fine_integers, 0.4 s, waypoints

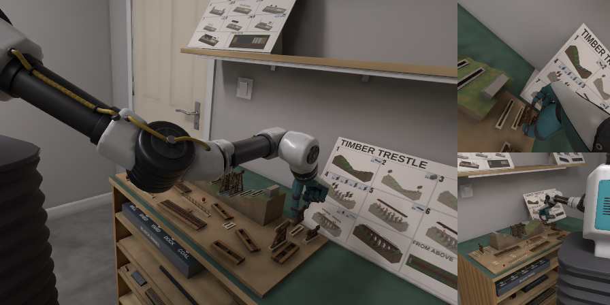R 451 -692 93, 0 0 -100, 92 -39 0, 32, tips 15 14 124, 15 79 125, 6 43 67, -10 40 60, -21 40 54. Base. Camera -255 -702 462, 90 30 -32, 35 -93 9
45137,-69155,9286,26119,17399,23,3202,1476,1414,12429,1458,7883,12534,637,4347,6711,-978,4004,5962,-2133,3961,5424,0,0,0

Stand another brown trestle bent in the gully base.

45124,-69171,9753,26132,17414,26,1703,1577,2885,12237,1603,6388,12347,638,4451,6283,-985,4058,5836,-2135,4064,5187,27,-16,2
